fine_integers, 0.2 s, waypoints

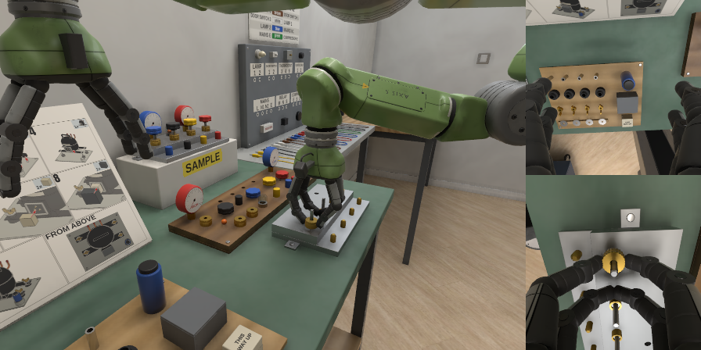R 391 -32 29, 0 0 -100, 100 7 0, 18, tips 18 -16 146, 18 18 146, -18 5 141, -18 -5 142. L 529 323 213, 0 0 -100, 0 -100 0, 126, tips 18 74 147, 18 -74 147, -18 -74 147, -18 74 147. Base. Camera 156 473 323, 55 -76 -35, -81 -59 0
39074,-3164,2935,21398,22987,0,1789,1802,-1624,14591,1842,1765,14632,-1842,528,14137,-1842,-458,14162,52868,32341,21324,-31413,-4,31,12610,1842,7401,14657,1842,-7408,14653,-1842,-7408,14653,-1842,7408,14653,0,0,0

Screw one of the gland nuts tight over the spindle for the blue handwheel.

38957,-3178,2899,22199,22219,-18,310,1861,1174,13120,1842,-2181,12401,-1842,-1833,12705,-1842,1906,12625,52888,32338,21321,-31406,-3,16,12610,1842,7401,14657,1842,-7408,14653,-1842,-7408,14653,-1842,7408,14653,5,1,-1
